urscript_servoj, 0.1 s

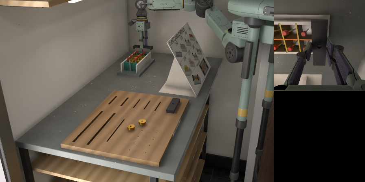R joints 27 120 -104 68 -57 90 13, 825 86 117, -1 0 -100, 42 -91 0, 34. Torso joints 615. Base. Camera -525 1455 690, 65 -63 -42, -70 -71 -3
servoj([0.4639, 2.0988, -1.8194, 1.1895, -0.9875, 1.5676, 0.2272])
rq_move(184)
set_torso([0.615])
set_base([0.000, 0.000, 0.0000])

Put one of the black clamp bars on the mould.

servoj([0.4625, 2.0730, -1.7983, 1.1860, -1.0200, 1.5736, 0.2366])
rq_move(252)
